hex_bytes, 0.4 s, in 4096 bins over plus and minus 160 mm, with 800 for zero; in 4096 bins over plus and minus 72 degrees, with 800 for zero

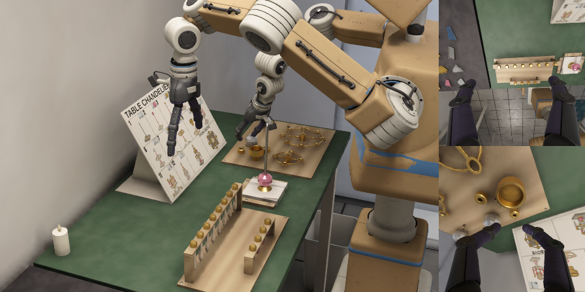R 93 861 1766, -25 89 37, -83 1 -56, 38, tips 0 -27 146, 0 27 147. L -77 600 1225, 0 100 0, 38 0 93, 126, tips 0 75 146, 0 -74 147. Base. Camera 934, 0 45 89, 100 0 0

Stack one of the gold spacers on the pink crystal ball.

75F83689F8347F5866B268008008008008008008007FA7FF800800800000800800800800800800800800800
